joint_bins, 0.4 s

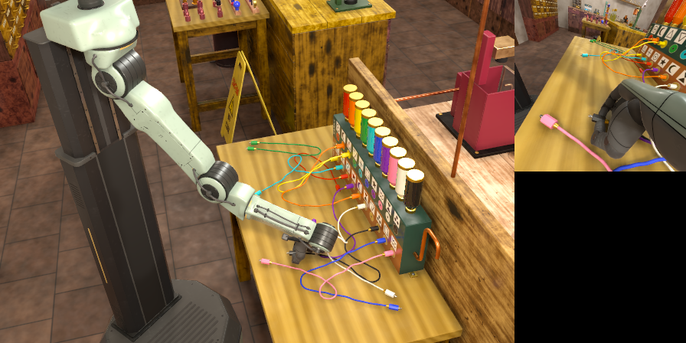R joints -15 35 42 32 -103 -97, 500 209 4, -31 -17 -94, -48 88 0, 2, tips 22 40 128, 24 69 130, 8 54 75, -14 52 67. Torso joints 707. Base. Camera 1251 -811 1331, -52 60 -61, 78 62 -6

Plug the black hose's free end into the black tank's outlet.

147 93 197 145 118 177 0 129 134 124 130 123 124 128 128 128 128 128 128 128 128 128 128
